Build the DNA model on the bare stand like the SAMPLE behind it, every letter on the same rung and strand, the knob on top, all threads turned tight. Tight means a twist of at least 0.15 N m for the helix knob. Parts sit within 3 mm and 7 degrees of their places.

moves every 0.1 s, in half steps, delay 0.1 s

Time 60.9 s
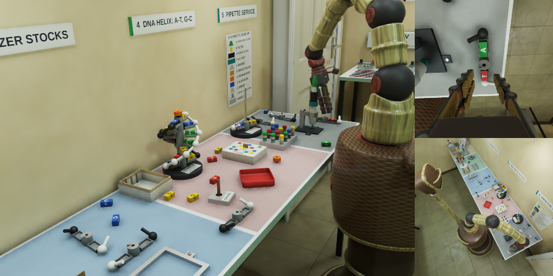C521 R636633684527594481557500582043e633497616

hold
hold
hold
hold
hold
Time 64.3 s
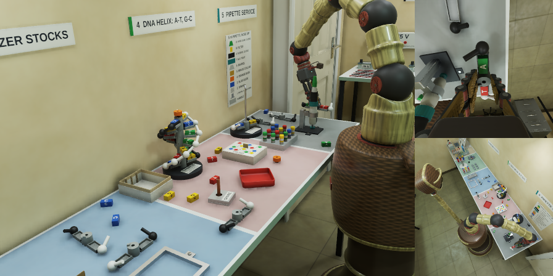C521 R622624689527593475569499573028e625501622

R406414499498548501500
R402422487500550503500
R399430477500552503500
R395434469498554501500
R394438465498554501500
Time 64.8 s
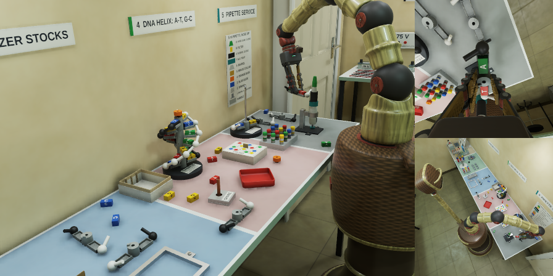C521 R598605687515593466592500538028e620498619

R393444461498554501500
R392448456498554501500
R391448455500552503500
R391448455500550503500
R392448453500546503500
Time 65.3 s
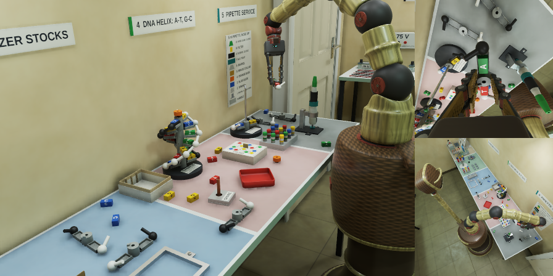C521 R571592678498593463600500495028e614493613

R397450455498542501500
R402456459498534501500
R421464466498526501500
R447472476501516502500
R473482486
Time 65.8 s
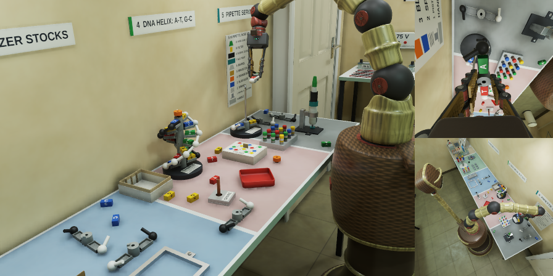C521 R547582668488593465594500466028e608489606

R489490493
hold
hold
hold
R494502489
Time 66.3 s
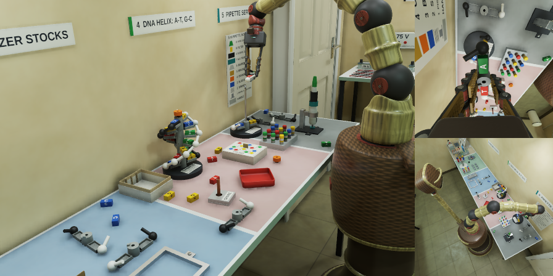C521 R544581668486593466593500464028e608488605

R486506483
R471508474499500498500
R466506471
R467506472
R478506479
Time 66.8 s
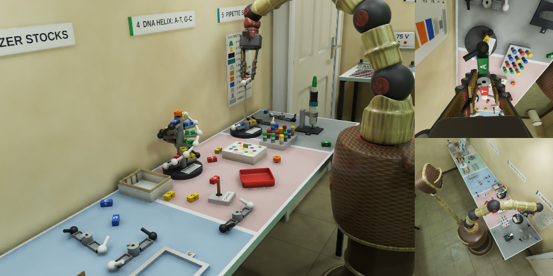C521 R538583663487593465593499464028e605489604

R488506489
R498508494
R502512496
R503510497
R502506499
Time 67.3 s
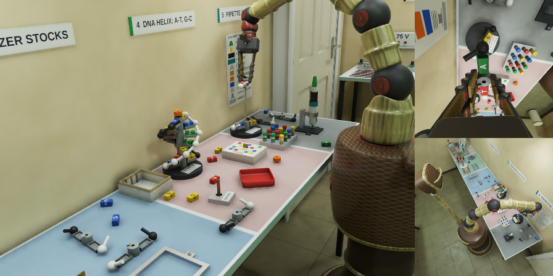C521 R536587661487593465593500464028e603490603

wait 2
R502496496
hold
R502500496
R502510499
R502530499
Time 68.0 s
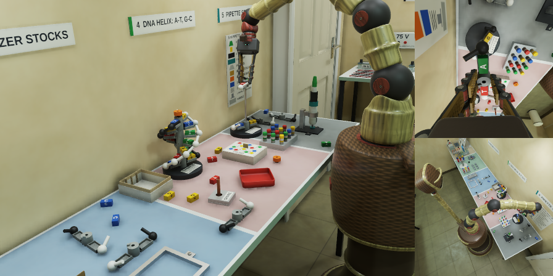C521 R536588661487593465593500464028e603490603

R503552497
R502570496500502500500
R502584496
R500590497
R503594497
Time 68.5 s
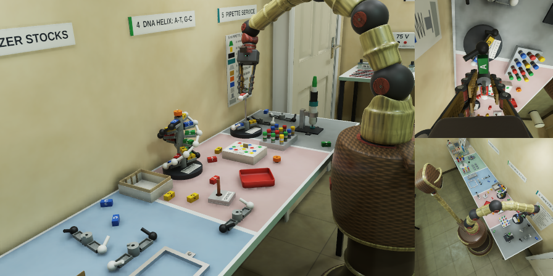C521 R536605661487593465593499463028e600496608

R503588497
R503582497
R500562497
R502542496
R502522496
